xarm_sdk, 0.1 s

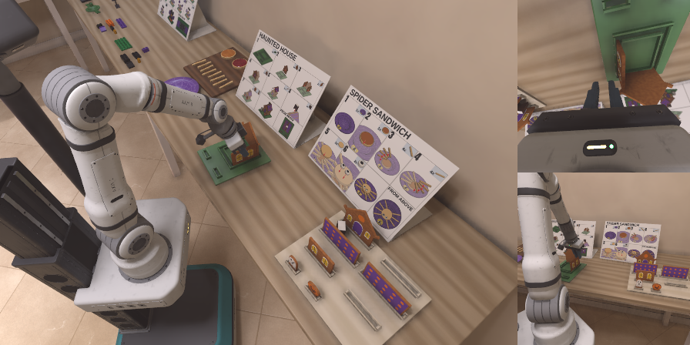R 379 306 116, 32 14 -94, -34 94 3, 17. Base. Camera 433 -427 912, -1 62 -78, 100 -5 -5
arm.set_servo_cartesian([379.0, 306.4, 115.6, 178.2, 20.2, -160.7])
arm.set_gripper_position(132)
base.move(0.0, 0.0, 0.0)

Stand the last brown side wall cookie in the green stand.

arm.set_servo_cartesian([403.2, 264.4, 118.6, 175.8, 17.4, -170.5])
base.move(-0.1, 0.0, 0.0)
